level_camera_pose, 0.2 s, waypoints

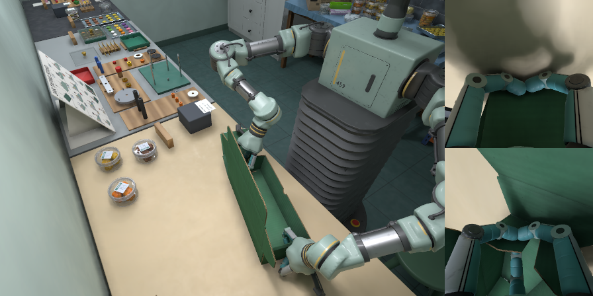R 44 764 646, -41 87 -28, 91 41 -8, 0, tips 0 -7 131, 5 2 131, -12 2 133. L 186 804 331, -16 90 40, -68 19 -71, 25, tips 0 18 126, 5 4 122, -30 -21 132. Base. Camera 805, -1 72 70, 100 2 0
R511691411459587472591541492000t500500500i500500500m500500500 L546701333484590540432519429025t500500500i500500500m500500500 B500500500

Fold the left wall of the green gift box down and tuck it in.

R511692411459587473591540493010t500515487i481490480m525490478 L547706332487592537432518429011t500496499i488499496m527519487
